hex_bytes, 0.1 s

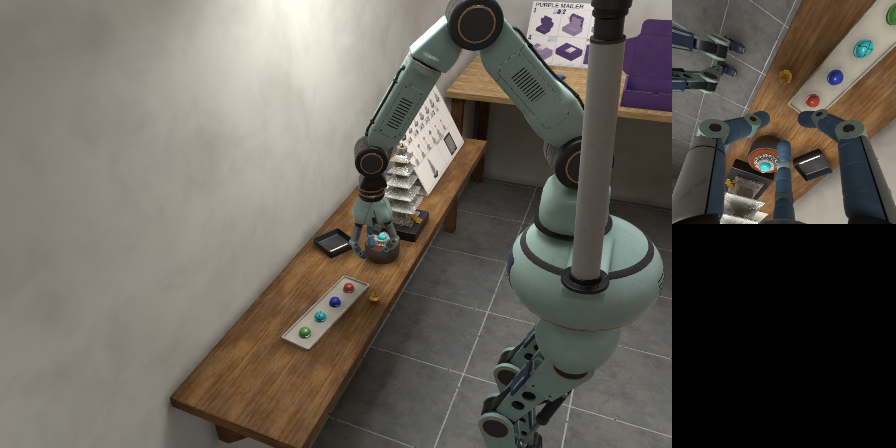R 45 828 1165, 0 100 0, -90 0 43, 38, tips 0 -27 146, 23 14 146, -23 13 147. Base. Camera 961, -3 54 84, 100 5 0

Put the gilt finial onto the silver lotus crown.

8787CA8DC8037F6802BBF800800800800800800800800800800800800
